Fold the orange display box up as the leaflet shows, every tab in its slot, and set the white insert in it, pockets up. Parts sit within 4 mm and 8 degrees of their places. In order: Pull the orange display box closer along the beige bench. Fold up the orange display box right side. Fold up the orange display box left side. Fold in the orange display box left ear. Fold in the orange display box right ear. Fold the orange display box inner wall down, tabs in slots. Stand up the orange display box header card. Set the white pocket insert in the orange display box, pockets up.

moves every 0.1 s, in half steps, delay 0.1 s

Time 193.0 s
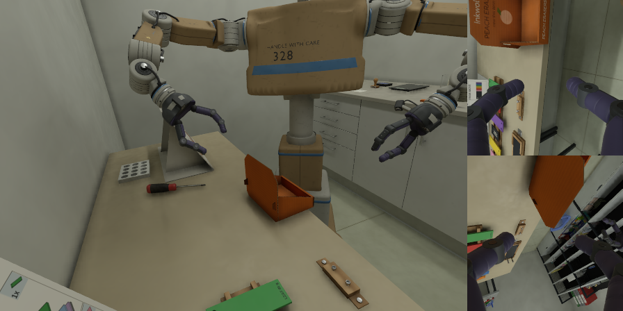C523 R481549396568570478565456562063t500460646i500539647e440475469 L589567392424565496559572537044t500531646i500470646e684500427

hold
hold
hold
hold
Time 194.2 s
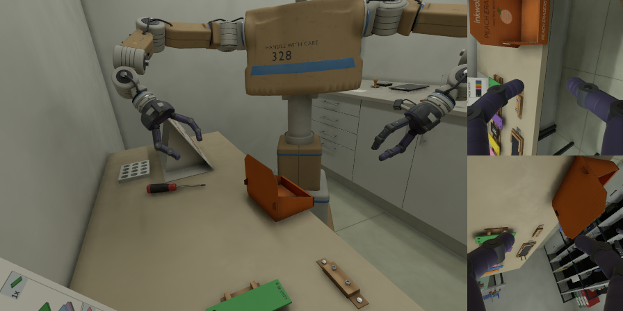C523 R458555402560573468572467561063t500460646i500539647e431479479 L590567393424565495559572538044t500531646i500470646e684500429

R407518542506520513500e487512526
R407518549511522512500e487516524
R412518552511522509500e486508522
R416518557513524508500e491508521
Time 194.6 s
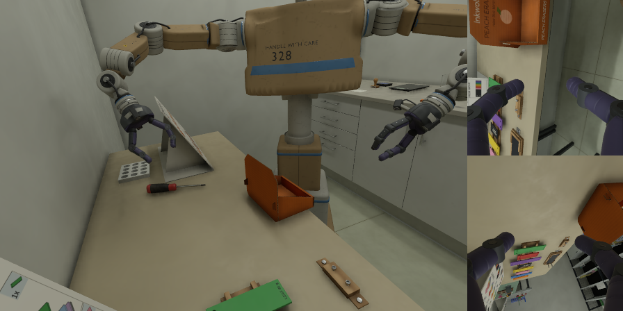C523 R439559409550579464582470549063t500460646i500539647e429481485 L590567393424565495559572538044t500531646i500470646e684500429

R417518563514526510500
R424520566516526508500
R425520570517526507500
R430520577517526507500
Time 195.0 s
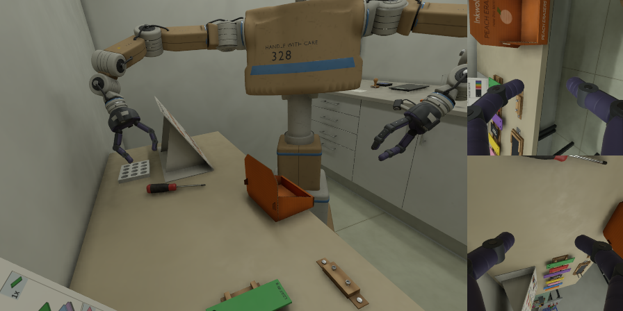C523 R420564422539585464591471530063t500460646i500539647e426482491 L590567393424565495559572538044t500531646i500470646e684499429

R437520577516526506500
R440524582516526506500
R445526585517526507500e494516526
R452528588517524507500e495518528
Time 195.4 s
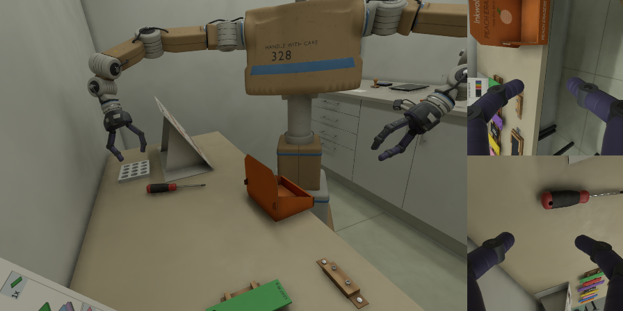C523 R403570441527591469596474505063t500460646i500539647e424484500 L590567393424565495559572538044t500531646i500470646e684500429

R458530589517522507500
R461534587517520510500
R464540587515516511500
R470548585512510516500
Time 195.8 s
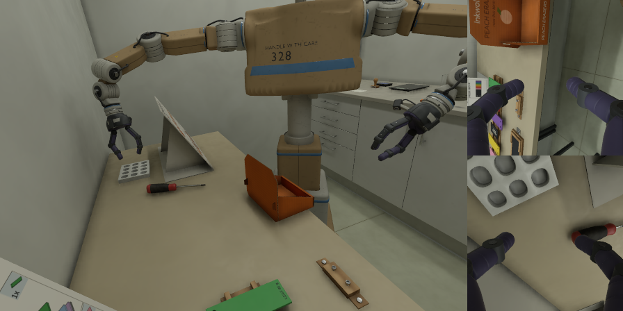C523 R394577458518595476597479488063t500460646i500539647e423486506 L590566393424565495559572538044t500531646i500470646e684500429

R475552579509506520500
R485544555503500522500
R492534527499494520500
R499520508496492515500
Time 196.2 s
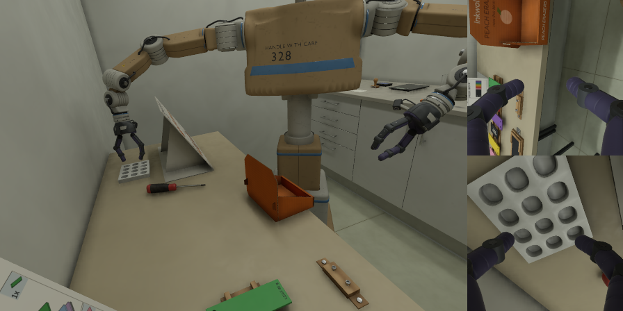C523 R387588474504598482598493483063t500460646i500539647e423489516 L590566393424565495559572538044t500531646i500470646e684500429

R503510500495494511500
hold
hold
hold
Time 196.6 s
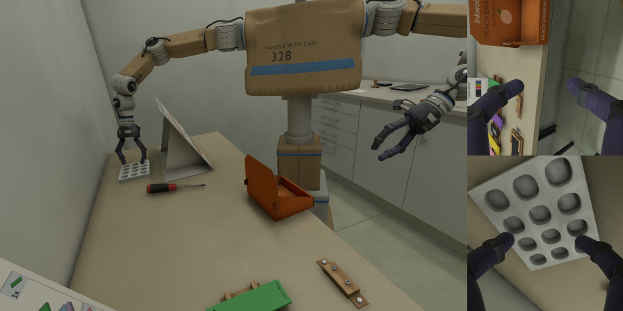C523 R387592475497598480599500487063t500460646i500539647e423490519 L590567393424565495559572538044t500531646i500470646e684500429

hold
hold
R503496498
hold
hold
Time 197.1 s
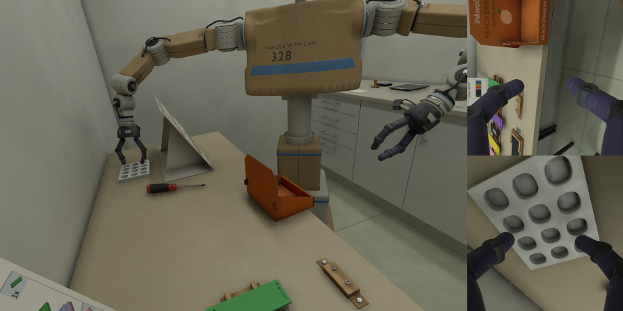C523 R387592474497598479599500487063t500460646i500539647e423490519 L590567393424565495559572538044t500531646i500470646e684500429

hold
R501514502
R501532502
R501532502
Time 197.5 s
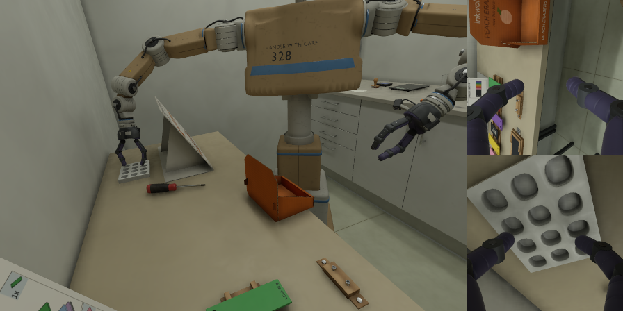C523 R387594474497598479599500487063t500460646i500539647e423490518 L590566393424565495559572538044t500531646i500470646e684500429

R501524502
R503514500
R504508502
R501502502
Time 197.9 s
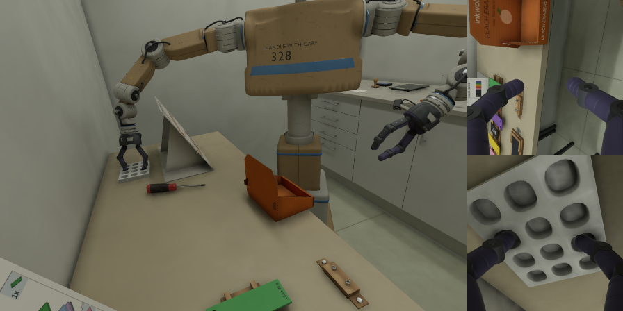C523 R387600474497598479599500487063t500460646i500539647e423493514 L590567393424565495559572538044t500531646i500470646e684500429

R501498502
R503498500500500500500
Rt500506500i500494500
Rt500503500i500496500
Rt500510499i500485498
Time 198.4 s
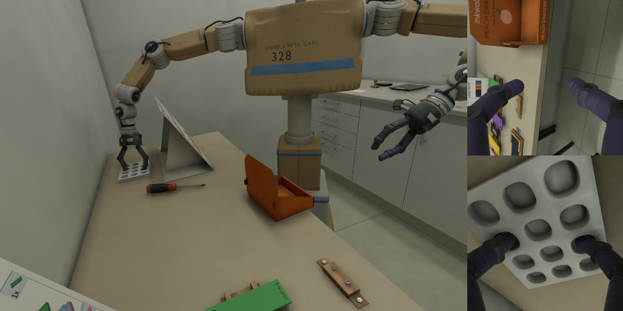C523 R387600474498598479599500487059t500462646i500538647e423493514 L590567393424565495559572538044t500531646i500470646e684500429

Rt500518496i500472493
Rt500525493i500465488
R501496502i500469490
Rt500524493i500468489
